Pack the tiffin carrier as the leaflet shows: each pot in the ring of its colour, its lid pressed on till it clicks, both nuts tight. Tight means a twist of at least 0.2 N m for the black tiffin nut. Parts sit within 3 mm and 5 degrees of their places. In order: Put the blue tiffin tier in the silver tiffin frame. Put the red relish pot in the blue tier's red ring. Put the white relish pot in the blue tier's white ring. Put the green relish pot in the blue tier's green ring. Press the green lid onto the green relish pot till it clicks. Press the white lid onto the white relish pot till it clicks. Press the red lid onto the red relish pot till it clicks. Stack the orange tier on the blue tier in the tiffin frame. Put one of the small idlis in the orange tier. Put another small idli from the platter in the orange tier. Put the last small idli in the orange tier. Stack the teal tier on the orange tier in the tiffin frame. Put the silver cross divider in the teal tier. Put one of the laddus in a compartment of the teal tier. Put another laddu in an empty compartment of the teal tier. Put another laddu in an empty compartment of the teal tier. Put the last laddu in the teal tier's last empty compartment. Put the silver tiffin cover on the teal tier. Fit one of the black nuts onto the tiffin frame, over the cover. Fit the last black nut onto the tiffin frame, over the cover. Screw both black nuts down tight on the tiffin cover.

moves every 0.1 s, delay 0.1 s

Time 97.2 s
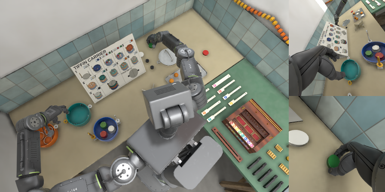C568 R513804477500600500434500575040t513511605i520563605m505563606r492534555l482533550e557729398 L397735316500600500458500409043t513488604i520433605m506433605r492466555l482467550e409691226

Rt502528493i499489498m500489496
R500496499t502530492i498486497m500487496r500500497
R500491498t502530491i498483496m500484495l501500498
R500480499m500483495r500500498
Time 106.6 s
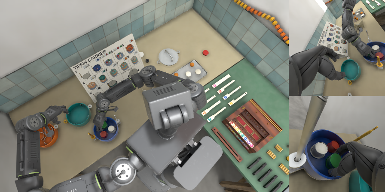C568 R436797321500600499463499407050t512507605i520569605m505569605r492535549l482534544e508737374 L397735316500600500458500409043t513488604i520433605m506433605r492466555l482467550e409691226

Rm500501500r500499503l500499503
R501496500l500500503
R502491500r500500502
R502482501r500499502e498489507
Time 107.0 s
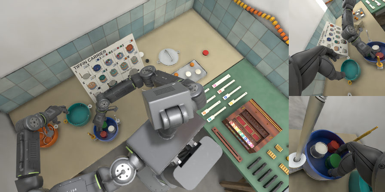C568 R436796321500600499463499407050t512508605i520570605m505570605r492534552l482533548e508737375 L397736316500600500458500409043t513488604i520433605m506433605r492466555l482467550e409691226

R502471501r500500502l501500501
R506468506500502500500r500500502l501499501
R514474515500506500500l500500501
R524484527500511500500l500500501
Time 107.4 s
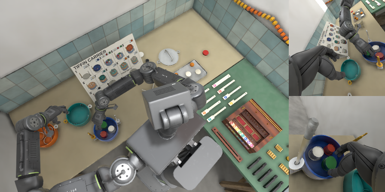C568 R438787323499600500461499408050t512508605i520570605m505570605r492534555l482533550e510732380 L397736316500600500458500409043t513488604i520433605m506433605r492466555l482467550e409691226

R534492541500516500500
R541497549499519500500
R545500554499520499500e561493535
R547501555500521499500
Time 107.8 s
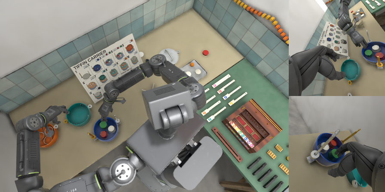C568 R449785337499600499443499418050t512508605i520570605m505570605r492534555l482533550e526731391 L397736316500600500458500409043t513488604i520433605m506433605r492466555l482467550e409691226

R548501555500521499500
R548501556500521500500
R548501556500521500500
R548502556500521499500
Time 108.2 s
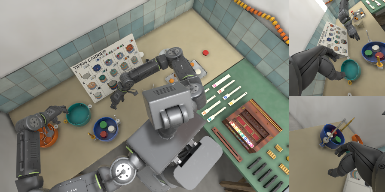C568 R464786356499600500425499433050t512508605i520570605m505570605r492534555l482533550e549727399 L397736316500600500458500409043t513488604i520433605m506433605r492466555l482467550e409691226

R547501556500522499500
R547501556500522499500
R547501556500522499500e556478498
R547501555500521500500
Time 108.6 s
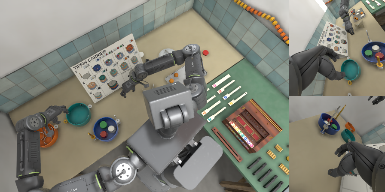C568 R479786374499600500411499454050t512508605i520570605m505570605r492534555l482533550e570722399 L397735316500600500458500409043t513488604i520433605m506433605r492466555l482467550e409691226

R547501555500521500500
R547501556501521500500
R547501556501522499500
R547501556501522499500
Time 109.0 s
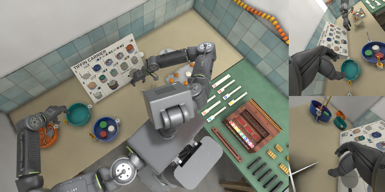C568 R495787393499600500403499477050t512508605i520570605m505570605r492534555l482533550e585714397 L397735316500600500458500409043t513488604i520433605m506433605r492466555l482467550e409691226

R547501555500522500500
R545501556500522500500
R542501558500522500500
R533502561500523499500
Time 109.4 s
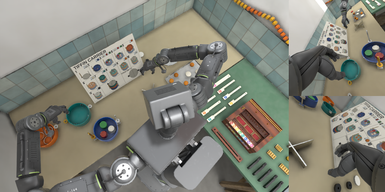C568 R509787411499600500400499502050t512508605i520570605m505570605r492534555l482533550e595709393 L398735316500600500458500409043t513488604i520433605m506433605r492466555l482467550e409691226

R519502563501524499500
R501503564501524500500
R483504562501524500500e469514515
R468504560501523500500
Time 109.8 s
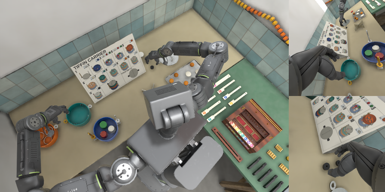C568 R512789432500600499404500528050t512508605i520570605m505570605r492534555l482533550e592711394 L398735316500600500458500409043t513488604i520433605m506433605r492466555l482467550e409691226

R459504557501522500500
R457504553501520500500
R459505546501517499500
R468509534501513499500
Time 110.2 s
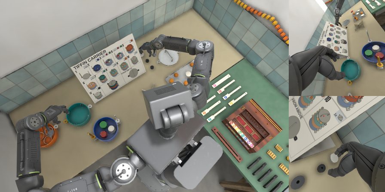C568 R499791450500600499413501549050t512508605i520570605m505570605r492534555l482533550e575717400 L397736316500600500458500409043t513488604i520433605m506433605r492466555l482467550e409691226

R479515521501509500500
R489516510
R496512503502502500500
hold
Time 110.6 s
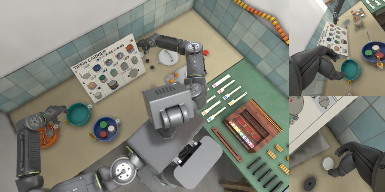C568 R494795456500600499417500556050t512508605i520570605m505570605r492534555l482533550e566721400 L397735316500600500458500409043t513488604i520433605m506433605r492466555l482467550e409691226

hold
hold
hold
hold
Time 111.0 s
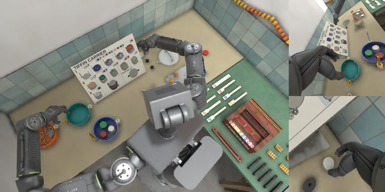C568 R494796456500600500417500556050t512508605i520570605m505570605r492534555l482533550e566721400 L397735316500600500458500409043t513488604i520433605m506433605r492466555l482467550e409691226

hold
R499499498
hold
R499499498
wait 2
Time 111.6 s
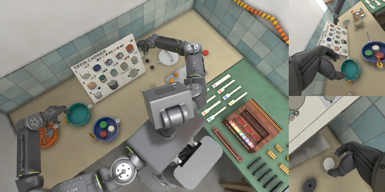C568 R493796456500600500417500556050t512508605i520570605m505570605r492534555l482533550e566721400 L397735316500600500458500409043t513488604i520433605m506433605r492466555l482467550e409691226

hold
R500504499t500497500i500504500m500504500
R500509499
R500515500
R501518500
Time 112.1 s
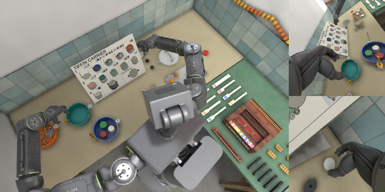C568 R493798455500600500417500556055t512506605i520573605m505573605r492534555l482533550e565723400 L397735316500600500458500409043t513488604i520433605m506433605r492466555l482467550e409691226

R500517499
R501514499500500500500
R501509499
hold
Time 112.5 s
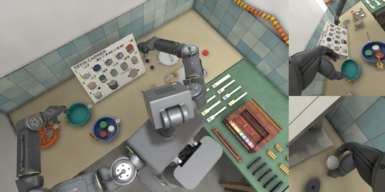C568 R493803456500600500417500556056t512505605i520574605m505574605r492534555l482533550e562726399 L397735316500600500458500409043t513488604i520433605m506433605r492466555l482467550e409691226

hold
hold
hold
Rt501504500i500495500m500495500
hold
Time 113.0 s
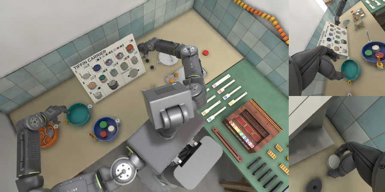C568 R493804456500600500417500556054t512506605i520573605m505573605r492534555l482533550e562726399 L397735316500600500458500409043t513488604i520433605m506433605r492466555l482467550e409691226

Rt500505500i500495500m500495500
Rt500504500i500495500m500495500
Rt500504500i500495500m500495500
Rt500504500i500495500m500495500
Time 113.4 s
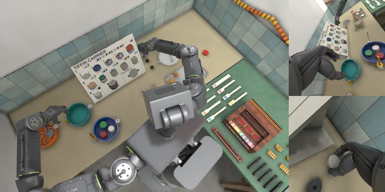C568 R493804456500600500417500556042t513511605i520566605m505566605r492534555l482533550e562726399 L397735316500600500458500409043t513488604i520433605m506433605r492466555l482467550e409691226

Rt500504500i500495500m500495500
Rt500499500i500499500m499500500
Rt501511498i500496499m500496499r500500499l500500499
Rt502523495i499491498m500491497r500500497l500500498
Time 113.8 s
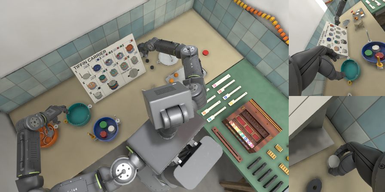C568 R493804456500600500417500556039t513512605i520563605m505564605r492534555l482533550e562726399 L397735316500600500458500409043t513488604i520433605m506433605r492466555l482467550e409691226

Rt502531492i499486497m500486496l501500498
Rt502528492r500500497l501500498
R500496499t502529491i498483496m500484495l501500498
R500491499r500500498l500500498
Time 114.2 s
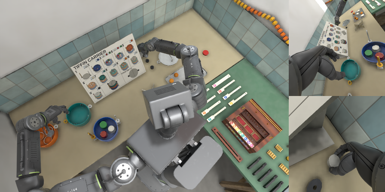C568 R493804456500600500417500556036t513515604i521563605m505563605r492534552l483533547e562726399 L397735316500600500458500409043t513488604i520433605m506433605r492466555l482467550e409691226

R501480499r500500498l500500498
R502468498e512482505
R506455494t503530491r500500498l500500498e523472505
R513445488
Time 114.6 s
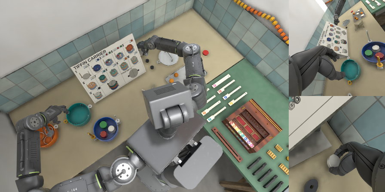C568 R493795455500600500417500556036t512514604i521562605m506563605r492533550l482533545e567721400 L397735316500600500458500409043t513488604i520433605m506433605r492466555l482467550e409691226

R522443479
R531449470r499501499l500501499
R539459462
R544472457
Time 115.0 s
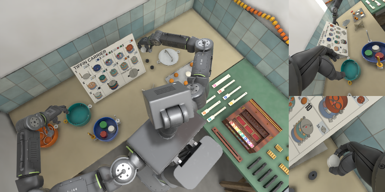C568 R502778448500600501417499556036t512514604i521562605m506563605r492534548l482534544e583710399 L397735316500600500458500409043t513488604i520433605m506433605r492466555l482467550e409691226

R542482459
R535490466t504530491r500501499l500501499
R523494476
R513497486
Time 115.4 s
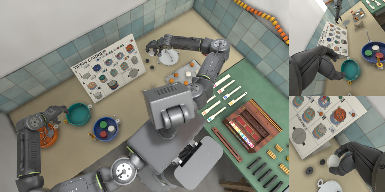C568 R514774436500600501417499556036t513514604i521562605m506563605r491535547l482535543e597704392 L398735316500600500458500409043t513488604i520433605m506433605r492466555l482467550e409691226

hold
hold
hold
hold
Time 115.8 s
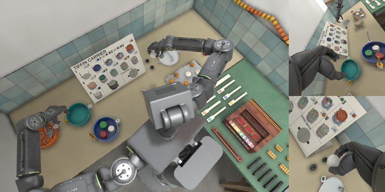C568 R515774435500600500417500556036t513514604i521562605m506563605r491535547l482535543e598703392 L397735316500600500458500409043t513488604i520433605m506433605r492466555l482467550e409691226

hold
B500500499
B496500489
B490501472
R502499499 B484502456
B482502449
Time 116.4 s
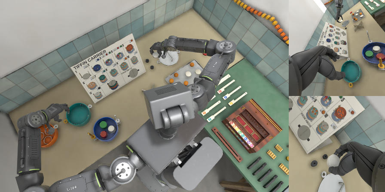C568 R525774434501600500420501560036t513514604i521562605m506563605r491535547l482535543e609703383 L401736322500600500453500412043t513488604i520433605m506433605r492466555l482467550e408691232

B483501452
B488501465
B495501483
hold
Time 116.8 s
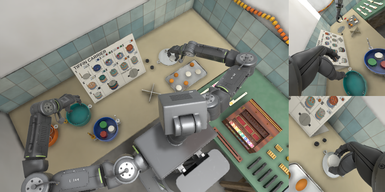C568 R549773427500600500428500570036t513514604i521562605m506563605r491535547l482535543e622704371 L413735332500600500442500418043t513488604i520433605m506433605r492466555l482467550e407691242

hold
hold
hold
hold
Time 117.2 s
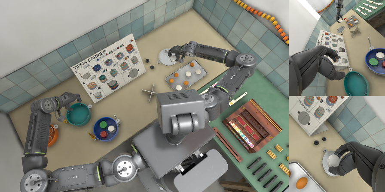C568 R548774428500600500428500570036t513514604i521562605m506563605r491535547l482535543e622704371 L411736332500600500442500418043t513488604i520433605m506433605r492466555l482467550e407691241

hold
hold
hold
hold
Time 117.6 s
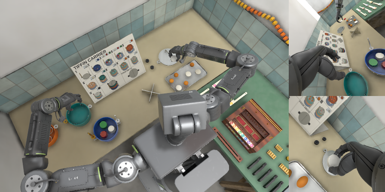C568 R548774428500600500428500570036t513514604i521562605m506563605r491535547l482535543e622704371 L411735332500600500442500418043t513488604i520433605m506433605r492466555l482467550e407691242

hold
R501490498
R499480497500499500500
R495463494500496500500
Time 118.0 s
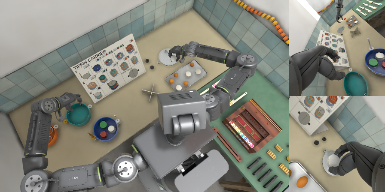C568 R548772428500600500428500570036t513514604i521562605m506563605r491535547l482535543e623703370 L412735332500600500442500418043t513488604i520433605m506433605r492466555l482467550e407691241

R490452487500493500500
R482452478500487500500
R475461469500481500500
R469476463500477500500
